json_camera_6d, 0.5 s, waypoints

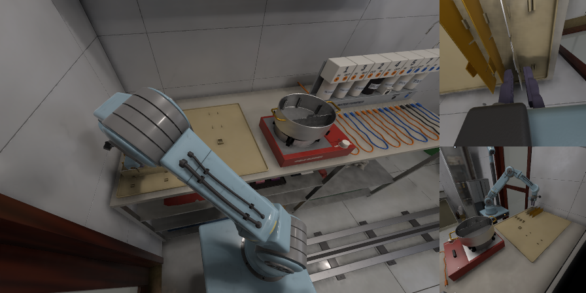R -314 54 651, 0 63 77, 20 76 -62, 17. Base. Head -12 51. Camera 647, 0 -64 -77
{"arm": {"position": [-0.314, 0.054, 0.651], "rotation": [0.981, -0.151, 0.125, 0.196, 0.758, -0.622], "gripper": 0.017}, "base": [0.000, 0.000, 0.000], "head": [-0.208, 0.882]}

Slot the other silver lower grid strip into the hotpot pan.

{"arm": {"position": [-0.311, 0.082, 0.681], "rotation": [0.981, -0.151, 0.125, 0.196, 0.758, -0.622], "gripper": 0.017}, "base": [0.000, 0.000, 0.000], "head": [-0.208, 0.882]}
